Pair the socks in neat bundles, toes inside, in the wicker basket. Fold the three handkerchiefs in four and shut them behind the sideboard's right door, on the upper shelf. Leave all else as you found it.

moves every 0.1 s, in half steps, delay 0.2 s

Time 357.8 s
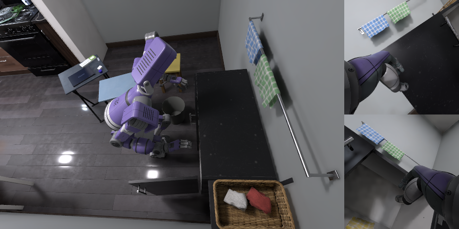C558 R492761348592540497540408499024t515527625i521566625m504566625r487567622e368750361 L488764477558579479426561527036t515479624i521428625m504428625r488427622e435683538

R500464500e497466497 L500462500e489464502
R500460500e498464495 L500460500e489462502
R500460500e497464497 L500462500e489464502
R500458500e497464497 L502458501e489460500
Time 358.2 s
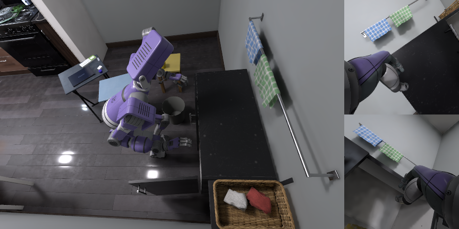C558 R492752348592540497540408498024t515527625i521566625m504566625r487567622e367742359 L488755477558579480425561527036t515479624i521428625m504428625r488427622e432674538

R500462500e499466497 L500460500e491462501
R500460500e500466496 L500460500e491462501
R500458500e498466495 L500460500e491460501
R500462500e500468496 L500462500e491464501
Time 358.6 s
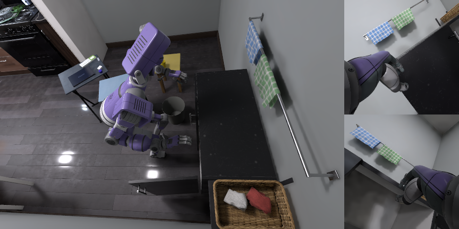C558 R492743348592540497540408498024t515527625i521566625m504566625r487567622e367734359 L488746477558579480426561527036t515479624i521428625m504428625r488427622e430666538

R502460501e499466497 L500460500e491462501
R500458500e499464497 L500458500e493460502
R500458500e497464497 L500458500e494460500
R500458500e498464495 L501458498e494460500
